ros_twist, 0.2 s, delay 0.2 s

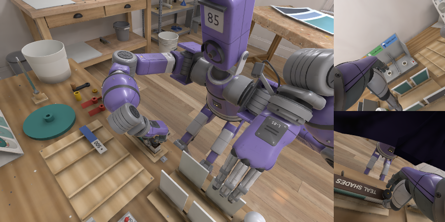R 457 -28 66, -1 1 -100, -96 27 1, 33, tips 15 23 124, 24 72 126, 6 71 126, -10 41 63. L 499 249 299, 0 0 -100, -100 0 0, 96, tips 15 12 123, 21 -106 124, 4 -106 125, -13 -107 122. Base. Camera 741 256 632, -54 -46 -71, -69 72 7

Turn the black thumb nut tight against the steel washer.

right_twist: {linear: {x: -0.001, y: 0.002, z: -0.003}, angular: {x: 0.01, y: 0.01, z: 2.00}}
right_gripper: {position: 0.033}
right_thumb: {thumb_x: 0.000, thumb_y: 0.000, thumb_z: 0.000}
right_index: {index_x: 0.000, index_y: 0.000, index_z: 0.000}
right_middle: {middle_x: 0.000, middle_y: 0.000, middle_z: 0.000}
right_ring: {ring_x: 0.000, ring_y: 0.001, ring_z: 0.005}
left_twist: {linear: {x: 0.000, y: 0.000, z: 0.000}, angular: {x: 0.00, y: 0.00, z: 0.00}}
left_gripper: {position: 0.096}
left_thumb: {thumb_x: 0.000, thumb_y: 0.000, thumb_z: 0.000}
left_index: {index_x: 0.000, index_y: 0.000, index_z: 0.000}
left_middle: {middle_x: 0.000, middle_y: 0.000, middle_z: 0.000}
left_ring: {ring_x: 0.000, ring_y: 0.000, ring_z: 0.000}
cmd_vel: {linear: {x: 0.000, y: 0.000}, angular: {z: 0.00}}
